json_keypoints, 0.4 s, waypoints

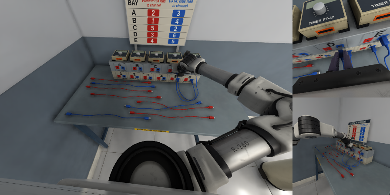R 853 -162 126, 69 0 -73, 0 -100 0, 14. Base. Head 5 50. Camera 247 7 543, 64 6 -76, 9 -100 0
{"arm": {"points": [770.4, -161.7, 213.5, 852.8, -144.7, 126.3, 852.9, -178.7, 126.4]}, "base": [0.0, 0.0, 0.000], "head": [0.088, 0.871]}

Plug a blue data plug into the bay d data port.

{"arm": {"points": [779.8, -161.3, 213.2, 862.3, -151.3, 126.0, 862.4, -171.3, 126.1]}, "base": [-0.1, 0.0, 0.000]}
